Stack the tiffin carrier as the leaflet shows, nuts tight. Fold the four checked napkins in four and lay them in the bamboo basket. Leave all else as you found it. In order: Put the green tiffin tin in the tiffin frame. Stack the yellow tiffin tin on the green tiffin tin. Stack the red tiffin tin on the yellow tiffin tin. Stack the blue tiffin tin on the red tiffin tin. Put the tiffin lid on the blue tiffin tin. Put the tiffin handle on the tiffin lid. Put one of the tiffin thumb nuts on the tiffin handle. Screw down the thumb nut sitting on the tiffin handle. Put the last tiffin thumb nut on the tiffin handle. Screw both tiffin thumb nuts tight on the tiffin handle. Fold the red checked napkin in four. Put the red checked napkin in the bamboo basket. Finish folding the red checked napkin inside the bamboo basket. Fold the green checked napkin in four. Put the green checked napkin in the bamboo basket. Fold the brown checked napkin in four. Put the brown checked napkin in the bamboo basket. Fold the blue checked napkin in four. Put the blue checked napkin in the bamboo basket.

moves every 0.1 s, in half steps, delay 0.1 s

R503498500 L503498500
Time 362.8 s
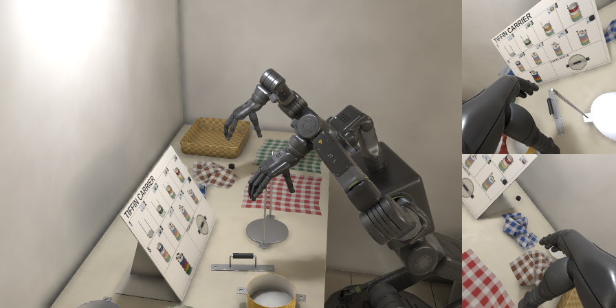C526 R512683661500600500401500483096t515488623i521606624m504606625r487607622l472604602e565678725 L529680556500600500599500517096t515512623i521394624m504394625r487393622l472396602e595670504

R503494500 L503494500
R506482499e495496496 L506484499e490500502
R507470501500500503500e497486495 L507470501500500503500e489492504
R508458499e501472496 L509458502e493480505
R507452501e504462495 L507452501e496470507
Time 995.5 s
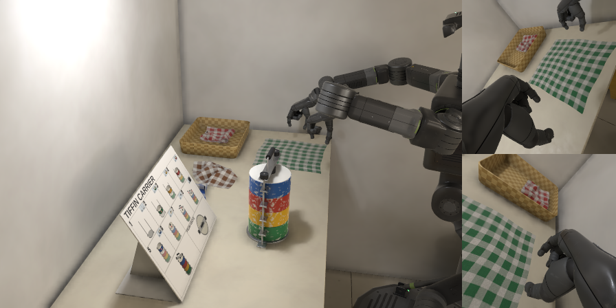C526 R575716760495600499407495536033t515513624i515580626m506543575r490540566l479539560e676649744 L582695679502600502573500432034t515487624i515420625m507456574r490460566l479461560e576624590

R497508495497486497500 L454538553502468501500
R498510496498486499500 L450540555502474501500
R498510496498486499500 L445540561502478501500
R498512496497486497500 L442544561502480501500
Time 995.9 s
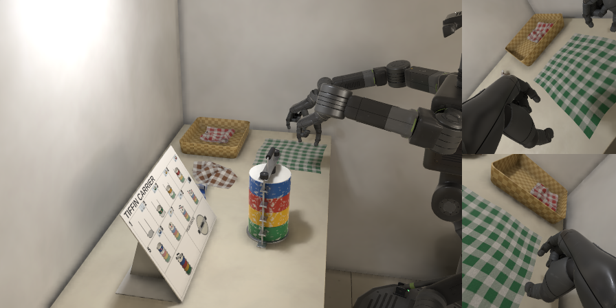C526 R574718760496600497404497527033t515513624i515580626m506543575r490540566l479539560e675652743 L573703690502600503586500448034t515487624i515420625m507456574r490460566l479461560e578631603

R498514496497488497500 L443546560502480501500e525544570
R500518497498492499500 L448552551504480501500
R501522498 L459554541504482501500
R501524498 L473562524502486501500
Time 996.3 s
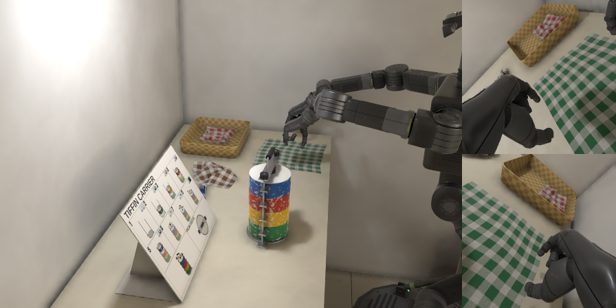C526 R574722760498600495402499520033t515513624i515580626m506543575r490540566l479539560e673655742 L562713702502600504592500461034t515487624i515420625m507456574r490460566l479461560e583640615

R501528496 L487566510502490501500
R501524496500500500500 L497560500502494501500
R501518496 L501548498
L500526497
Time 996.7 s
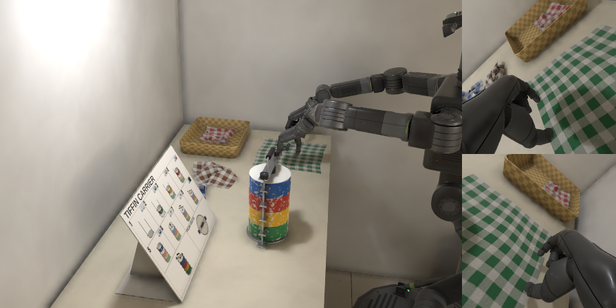C526 R574727759498600495402499520033t515513624i515580626m506543575r490540566l479539560e672658741 L559726704501600505594500467034t515487624i515420625m507456574r490460566l479461560e585649619

R503502497
L500498497
hold
R501498498
hold
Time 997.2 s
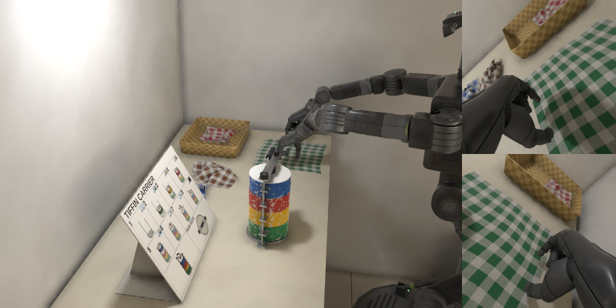C526 R574728759498600495402499520033t515513624i515580626m506543575r490540566l479539560e672659741 L559728704501600505594501466034t515487624i515420625m507456574r490460566l479461560e586650619

hold
R501498496 L501500498
R501502496 L500502497
R500506497 L500506497
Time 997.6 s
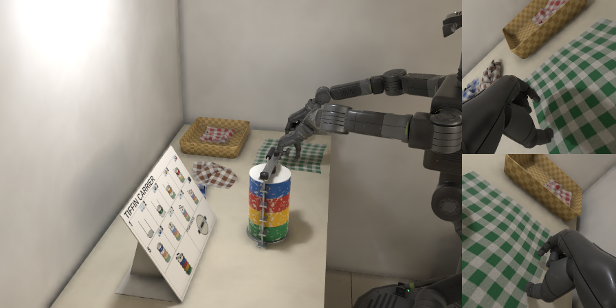C526 R574729759498600495402499520033t515513624i515580626m506543575r490540566l479539560e672659741 L559729704501600505594501466034t515487624i515420625m507456574r490460566l479461560e586651619

R501508498e493502496 L498510499e506504508
R501508498 L498512499
R503510497 L498510499
R503510497 L500508497
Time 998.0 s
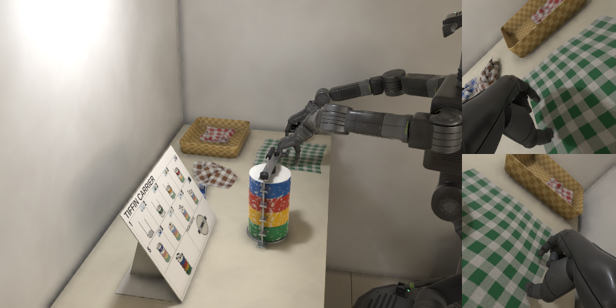C526 R574731760498600495402499520033t515513624i515580626m506543575r490540566l479539560e671660740 L558731705501600505594501466034t515487624i515420625m507456574r490460566l479461560e586652620

R501510496 L500510497
R500510497 L500510497
R501510496 L501510496
R503506497 L500506497
